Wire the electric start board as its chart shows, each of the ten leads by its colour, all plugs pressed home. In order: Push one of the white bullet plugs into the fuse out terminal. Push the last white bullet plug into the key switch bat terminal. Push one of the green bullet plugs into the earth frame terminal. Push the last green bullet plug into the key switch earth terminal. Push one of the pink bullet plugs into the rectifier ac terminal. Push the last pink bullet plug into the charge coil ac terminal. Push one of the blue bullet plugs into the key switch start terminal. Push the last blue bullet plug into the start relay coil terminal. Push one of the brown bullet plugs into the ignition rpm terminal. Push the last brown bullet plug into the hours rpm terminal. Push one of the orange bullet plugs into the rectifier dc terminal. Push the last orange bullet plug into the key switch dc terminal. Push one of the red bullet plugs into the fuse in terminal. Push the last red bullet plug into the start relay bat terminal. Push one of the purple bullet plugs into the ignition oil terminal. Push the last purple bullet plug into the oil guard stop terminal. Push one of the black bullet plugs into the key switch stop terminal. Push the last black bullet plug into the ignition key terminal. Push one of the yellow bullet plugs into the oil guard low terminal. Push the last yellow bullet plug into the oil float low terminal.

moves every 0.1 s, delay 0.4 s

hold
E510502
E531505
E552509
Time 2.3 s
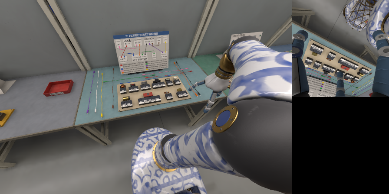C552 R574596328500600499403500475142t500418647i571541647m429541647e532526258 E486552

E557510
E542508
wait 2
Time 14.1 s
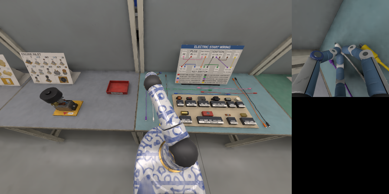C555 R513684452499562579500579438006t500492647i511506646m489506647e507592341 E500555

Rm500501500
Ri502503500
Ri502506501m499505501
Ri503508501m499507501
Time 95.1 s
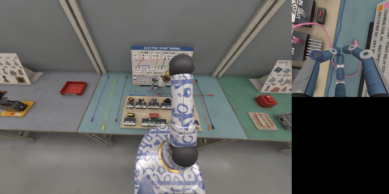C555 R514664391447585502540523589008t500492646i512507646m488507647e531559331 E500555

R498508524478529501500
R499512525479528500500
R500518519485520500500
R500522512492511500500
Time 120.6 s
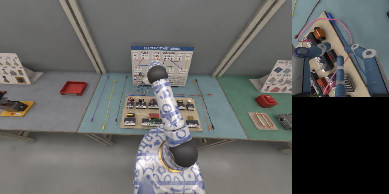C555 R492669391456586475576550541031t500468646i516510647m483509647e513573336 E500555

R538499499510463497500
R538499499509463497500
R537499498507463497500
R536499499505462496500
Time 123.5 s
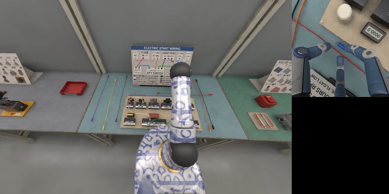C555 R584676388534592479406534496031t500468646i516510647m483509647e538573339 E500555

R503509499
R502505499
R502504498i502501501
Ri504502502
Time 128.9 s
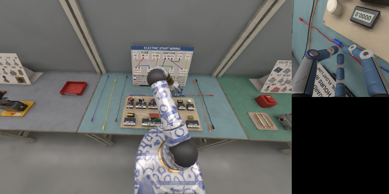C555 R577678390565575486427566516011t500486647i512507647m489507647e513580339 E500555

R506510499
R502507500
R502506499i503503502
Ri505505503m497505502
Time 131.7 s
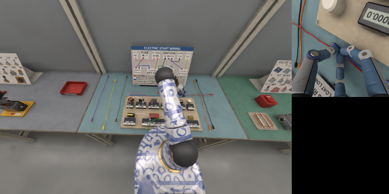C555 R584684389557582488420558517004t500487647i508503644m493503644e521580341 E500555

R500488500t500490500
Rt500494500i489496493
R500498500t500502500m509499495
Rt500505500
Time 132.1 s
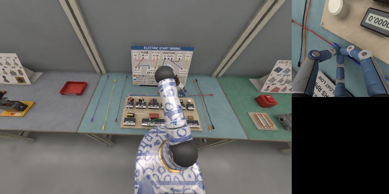C555 R584679389556582488420558517003t500487646i508502644m494503643e521576339 E500555

hold
hold
R500496500t500504500
R499491500500500501500t500506499i489496492
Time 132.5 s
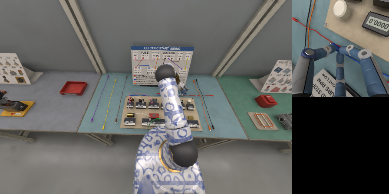C555 R584677389556582488420558517006t500482646i509501643m494503642e521575339 E500555

R499484500501499502500t500508499i489495492
R500478500502498504500t500509498
R500472500503497505500t500508497
R499469500503496506500t500506496
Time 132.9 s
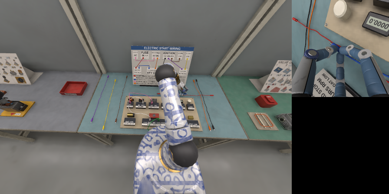C555 R584675389556582488420557517004t500485647i509501643m495503642e521574338 E500555

R499465500504495507500
R500461500505495508500
R500453501507493509500
R500447501508492511500e519461464
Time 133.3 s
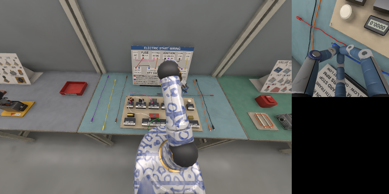C555 R583666389552585493416552516001t500489647i509501643m495504642e524563333 E500555

R499442500510491512500
R499440500511490513500
R500439500512488514500
R500440501513488514500
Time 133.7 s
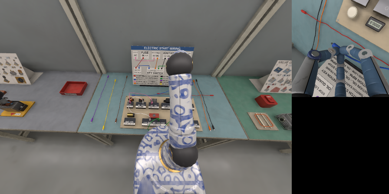C555 R583648390541591506409540512001t500490646i509501643m495504642e531546320 E500555

R500440501514488514500
R500441500515487514500
R500441500516487513500
R500441501517488513500
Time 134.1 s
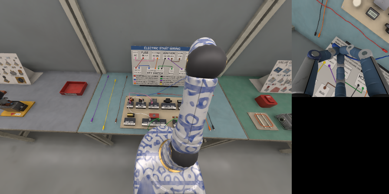C555 R581622391520594526402520502001t500490646i509501643m495504642e541534301 E500555

R499440502517488513500
R499441502517488512500
R500441502518489511500
R499442502518490510500
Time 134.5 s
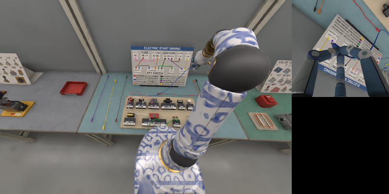C555 R580596392496587549401503486001t500490646i509501643m495504642e546529289 E500555

R499443502516491509500
R499446502515492508500
R500454502513493507500
R500460502512494507500
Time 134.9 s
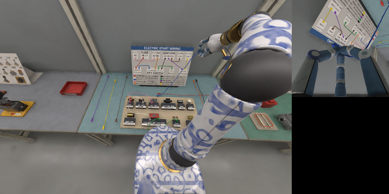C555 R579571393474570566405493470001t500490646i509501643m495504642e549528284 E500555

R499465502510495506500
R499469502509496505500
R499473502507497504500
R500476502506498503500
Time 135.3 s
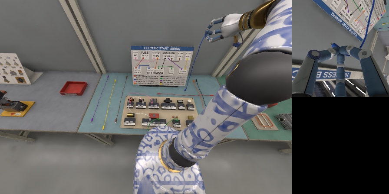C555 R578546393459551576410491457001t500490646i509501643m495504642e552529285 E500555

R499482501505499502500
R500488500
R500494500
hold
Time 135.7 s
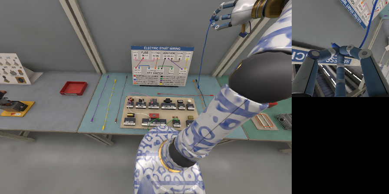C555 R578535394453541578413491452001t500490646i509501643m495504642e555530286 E500555

hold
hold
hold
hold
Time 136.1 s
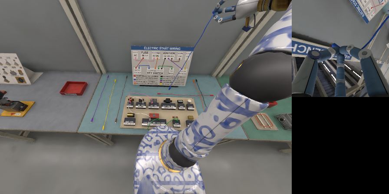C555 R578530394452538579413492452001t500490646i509501643m495504642e555530286 E500555

hold
hold
B499501500
B498505500
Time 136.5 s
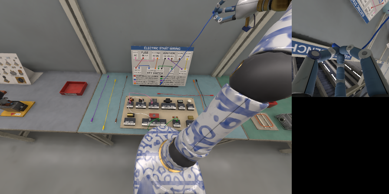C555 R578530394452538579413492452001t500490646i509501643m495504642e555530286 E500555

B495510499
B492516498
B490521498
B488526498
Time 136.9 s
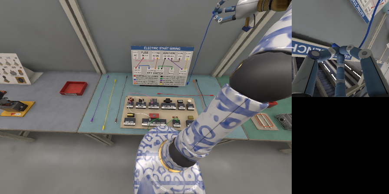C555 R578530394452538579413492452001t500490646i509501643m495504642e555530286 E500555

B486530498
B484534497
B483537497
B481540497
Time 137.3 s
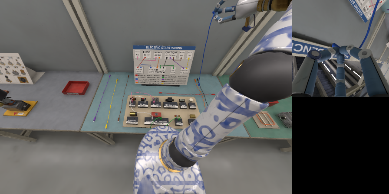C555 R578530394452538579413492452001t500490646i509501643m495504642e555530286 E500555

B480542497
B479544496
B479544496
B479545496
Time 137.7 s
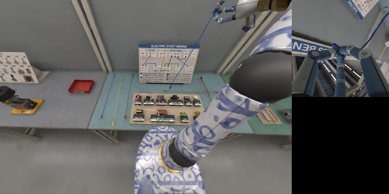C555 R578530394452538579413492452001t500490646i509501643m495504642e553530285 E500555

B479545496
B480543497
B481540497
B482538497
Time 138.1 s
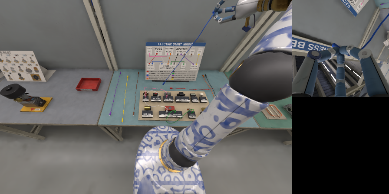C555 R578530394452538579413491452001t500490646i509501643m495504642e553530285 E500555

B483536497
B485533497
B487528498
B489523498
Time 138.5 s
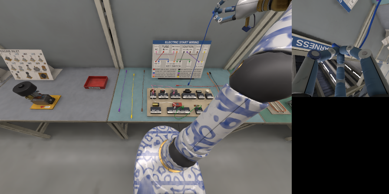C555 R578530394452538579413492452001t500490646i509501643m495504642e553530285 E500555

B491518498
B493514499
B496508500
hold
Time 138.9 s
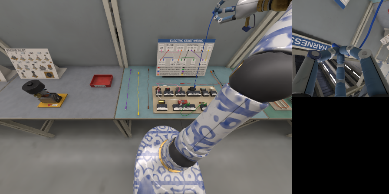C555 R578530394452538579413492452001t500490646i509501643m495504642e555530286 E500555

hold
hold
hold
hold
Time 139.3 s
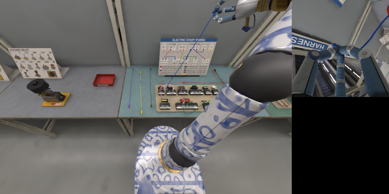C555 R578530394453538579413492452001t500490646i509501643m495504642e556530287 E500555

hold
hold
hold
hold
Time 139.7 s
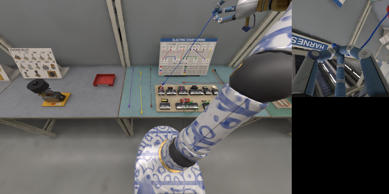C555 R578530394452538579413492452001t500490646i509501643m495504642e555530286 E500555

hold
hold
hold
hold
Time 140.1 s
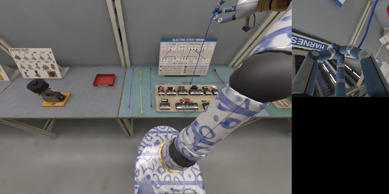C555 R578530394452538579413492452001t500490646i509501643m495504642e555530286 E500555

hold
hold
hold
hold
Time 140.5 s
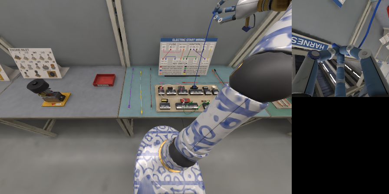C555 R578530394452538579413492452001t500490646i509501643m495504642e555530286 E500555

hold
hold
hold
hold
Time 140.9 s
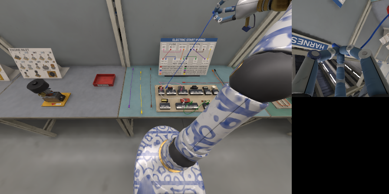C555 R578530394452538579413492452001t500490646i509501643m495504642e555530286 E500555

hold
hold
hold
hold
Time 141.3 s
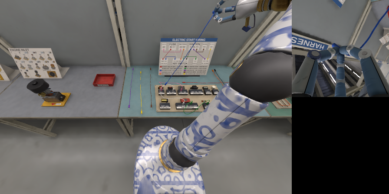C555 R578530394452538579413492452001t500490646i509501643m495504642e555530286 E500555

R497500501
R492501502
R484501503
R477502504
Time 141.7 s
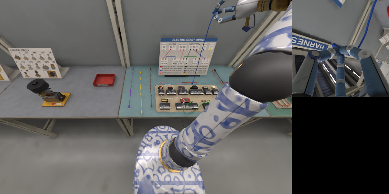C555 R578530394452538579413492452001t500490646i509501643m495504642e555530286 E500555

R473502506
R470502508500499500500
R466503509
R461504509500499500500
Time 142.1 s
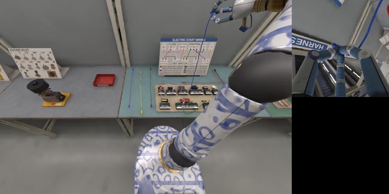C555 R573531395452538579413492452001t500490646i509501643m495504642e552529284 E500555

R452504509500499500500
R445505510500499500500
R440506511
R437505511500499500500
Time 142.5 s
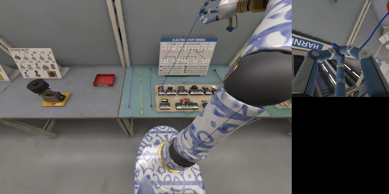C555 R557533399451538579413491451001t500490646i509501643m495504642e547527282 E500555

R436505510500498500500
R435506509500498500500
R435507507500498500500
R435510504
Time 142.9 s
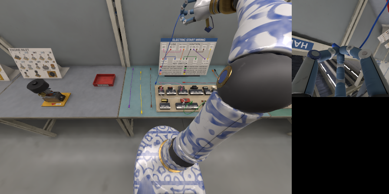C555 R532535404450538578414491449001t500490646i509501643m495504642e541526278 E500555

R439516501499499500500
R445522498498499501500
R455528496496500503500
R465532494493501504500
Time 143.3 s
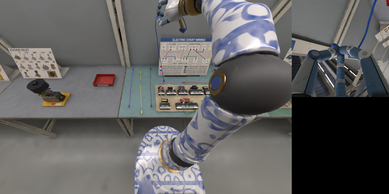C555 R507538407448538577416491447001t500490645i509501643m495504642e537526278 E500555

R473534492492502504500
R478535491491503504500
R486540489490503504500
R494546487489504505500
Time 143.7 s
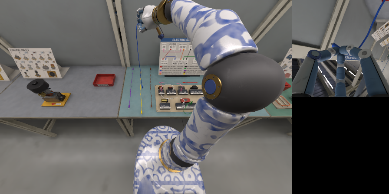C555 R485548405447540575416487447001t500490645i509500643m495504642e534526279 E500555

R506550484487505506500
R518552482485507507500
R527551482484508506500
R533550482483508506500
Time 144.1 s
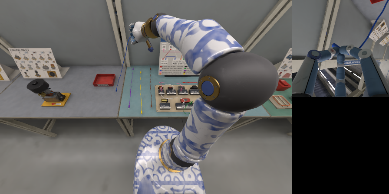C555 R477565401447547571415475453001t500490645i510500643m495504642e533526279 E500555

R537546482483508506500
R540545481483508506500
R541542480484508505500
R544541480484509505500
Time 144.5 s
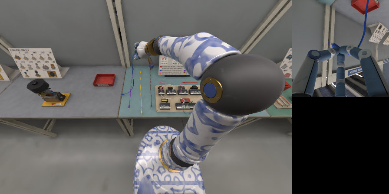C555 R485587394449556565414458470001t500490645i510500643m495504642e534525277 E500555

R546539479485509505500
R548538478485509504500
R549537478486509503500
R550536478486509503500
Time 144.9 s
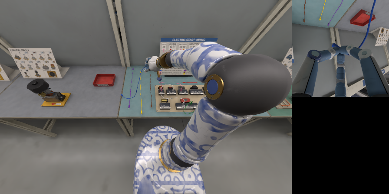C555 R505608384452567556417445495001t500490645i510500643m495504642e537526278 E500555

R551535478487509503500
R551534478487509502500
R551535477488509501500
R549534479489508501500
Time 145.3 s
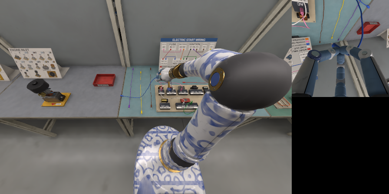C555 R523622376454574549421441515001t500490645i510500643m495504642e541526282 E500555

R546534481490507501500
R540532483492506501500
R532527486494505500500
R527523488494505500500
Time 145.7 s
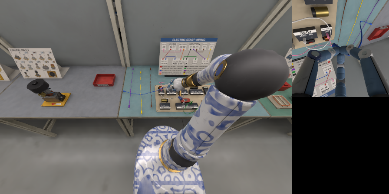C555 R545637366457580542426442536001t500490645i510500643m495504642e549529289 E500555

R526520489495504500500
R524518490496503500500
R519516492497503500500
R514514495498502500500
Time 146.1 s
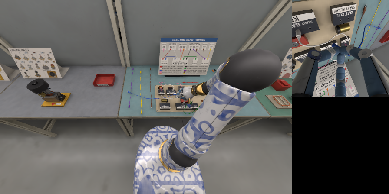C555 R561650359459584536431446548001t500490645i510500643m495504642e557534297 E500555

R507511497
R503506499499501499500
hold
R500500500
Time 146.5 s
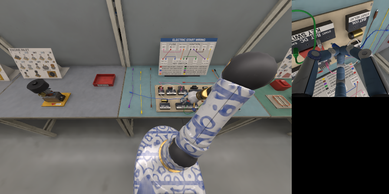C555 R571659355460585533434448554001t500490645i510500643m495504642e563538301 E500555

hold
hold
hold
hold
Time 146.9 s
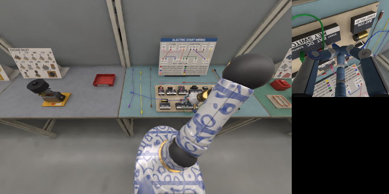C555 R572660355461586533434449555001t500490645i510500643m495504642e564539302 E500555

hold
R499500500
hold
hold
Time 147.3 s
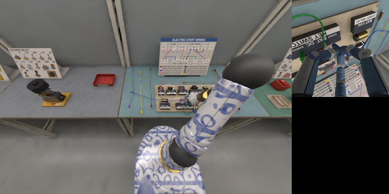C555 R572660355461586533434449555001t500490645i510500643m495504642e564539302 E500555

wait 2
R498504501501500502500
R496508502503500503500
R495511503504500504500
R494511504503499504500
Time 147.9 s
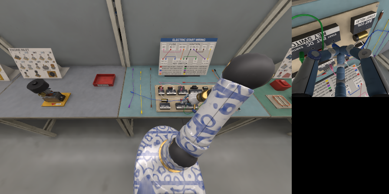C555 R571660355461586533434449555001t500490645i510500643m495504642e564539302 E500555

R496509504
R498506504501500501500
R499504505
R499504505
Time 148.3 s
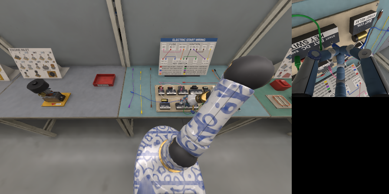C555 R569664356456582536437443552001t500490645i510500643m495504642e568542304 E500555

R499504505
R499504504
R499504504
R500504505
